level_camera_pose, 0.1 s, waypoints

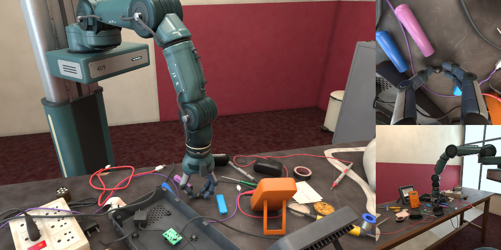R 17 461 534, 0 100 0, 97 0 25, 18, tips 0 -17 122, 10 13 123, -10 18 123. Camera 477, -1 44 90, 100 2 0
R504615383500600500597500525018t500500500i500500500m500500500

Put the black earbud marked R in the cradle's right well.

R504608384500600500597500525003t500503499m500496499
